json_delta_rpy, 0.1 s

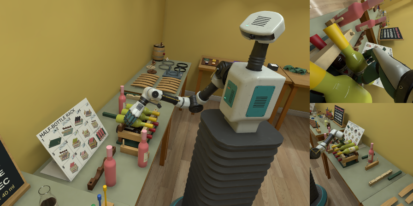R 513 -308 152, 45 -19 -87, 40 92 1, 61, tips 16 9 125, 21 85 126, 4 86 126, -13 84 122, -28 82 109. Base. Camera 570 783 902, -16 -86 -48, -99 14 7

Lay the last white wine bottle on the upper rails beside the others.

{"arm": {"grip": 0.75, "index": {"index_x": 0.0, "index_y": -1.7, "index_z": 0.1}, "little": {"little_x": -0.9, "little_y": 2.8, "little_z": 0.2}}}
